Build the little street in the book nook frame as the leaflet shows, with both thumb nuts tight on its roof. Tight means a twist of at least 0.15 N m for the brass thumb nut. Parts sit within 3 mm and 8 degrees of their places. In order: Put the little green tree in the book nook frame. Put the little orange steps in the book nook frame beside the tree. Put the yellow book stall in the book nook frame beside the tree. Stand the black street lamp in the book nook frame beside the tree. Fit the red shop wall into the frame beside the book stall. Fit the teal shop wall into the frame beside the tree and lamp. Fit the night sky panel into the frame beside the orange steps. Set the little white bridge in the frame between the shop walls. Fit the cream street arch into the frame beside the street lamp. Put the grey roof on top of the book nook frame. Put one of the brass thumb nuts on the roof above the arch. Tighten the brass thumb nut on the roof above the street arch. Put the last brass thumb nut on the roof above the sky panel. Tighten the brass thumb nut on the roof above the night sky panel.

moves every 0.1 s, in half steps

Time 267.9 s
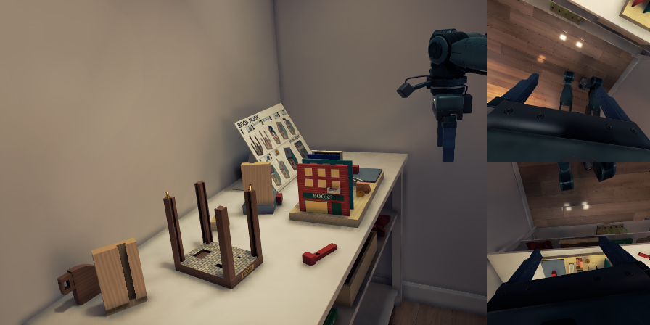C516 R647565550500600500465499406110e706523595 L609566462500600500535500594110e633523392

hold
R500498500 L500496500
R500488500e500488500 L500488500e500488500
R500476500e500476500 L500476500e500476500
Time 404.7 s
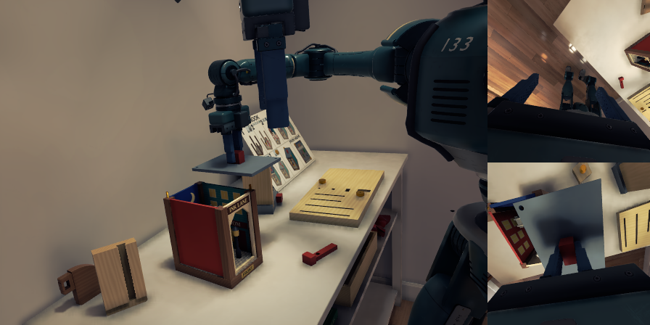C516 R491567496501600499558501581023e553516538 L512518364500600500498500600110e561475308

R443496437500502502500
R471514467
R490524490
R498518498
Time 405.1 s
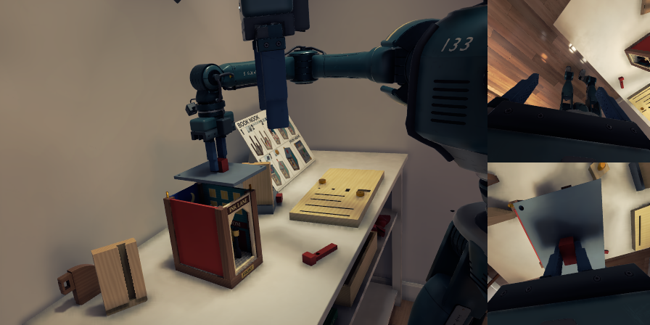C516 R483569487501600499559501581023e544517531 L513518364500600500498500600110e561475308

R500508500
R500504500
hold
hold
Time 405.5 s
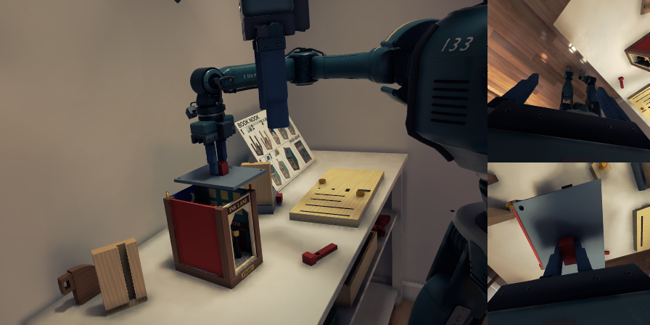C516 R483570487500600498559501581023e544517531 L513518364500600500498500600110e561475308

hold
R500498500
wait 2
R478502486
R461508471
R463514469500498502500
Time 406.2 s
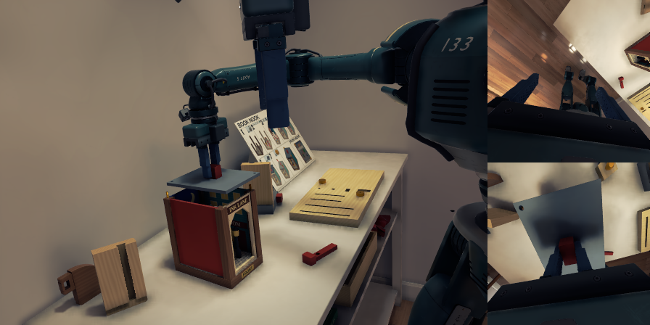C516 R477572483501600498559501581023e540518527 L512518364500600500498500600110e561475308

R476514479
R488508490
R494504496
hold
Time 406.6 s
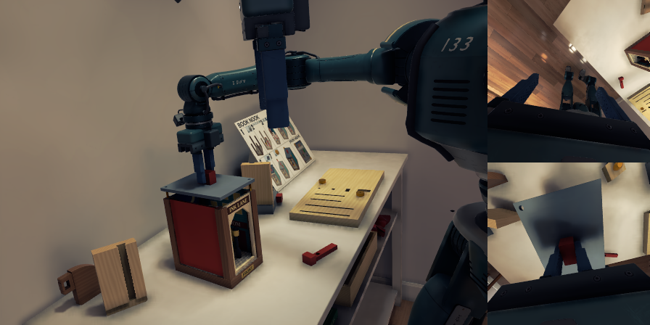C516 R475574481500600498558502581023e538519524 L513518364500600500498500600110e561475308

hold
hold
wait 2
R498500500502500498500
hold
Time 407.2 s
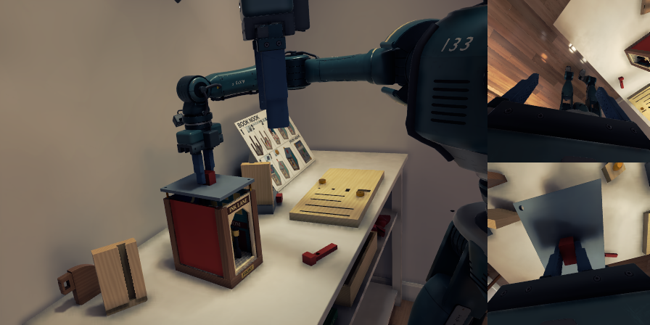C516 R475574481500600499558501581023e537519523 L513518364500600500498500600110e561475308

hold
R500500500
R500506500
R500512500
R500516500
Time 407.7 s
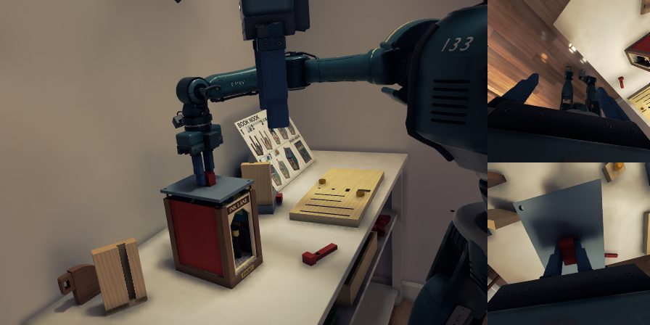C516 R475574481500600499559501581023e537519523 L513518364500600500498500600110e561475308

R500520500
hold
hold
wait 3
R502510500
